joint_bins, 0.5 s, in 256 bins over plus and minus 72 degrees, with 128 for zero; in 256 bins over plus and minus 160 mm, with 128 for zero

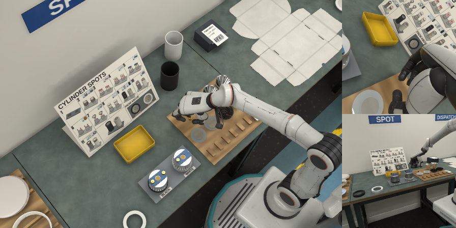R joints 6 -2 118 23 43 -68, 578 41 59, 0 0 -100, 88 48 0, 12, tips 24 42 155, 25 90 157, 9 62 105, -14 57 94, -30 56 85. Torso joints 325. Base. Camera 214 678 1566, 26 -36 -89, -76 -65 4

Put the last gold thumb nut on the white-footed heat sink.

139 146 112 132 158 71 23 128 128 128 128 128 128 128 128 128 128 128 128 128 128 128 128 128 128 128
